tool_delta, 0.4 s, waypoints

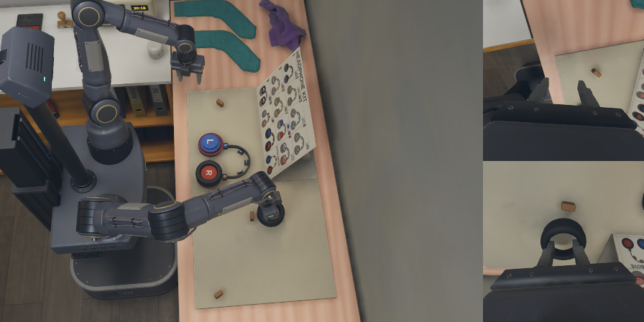R 110 1621 625, 18 98 4, -23 0 97, 35. L -173 1563 1108, 0 100 0, 98 0 -18, 58. Base. Camera 1706, 1 90 45, 100 -1 0

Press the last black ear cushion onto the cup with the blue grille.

R540602475500495499503 L500500500500499501500 B500500500
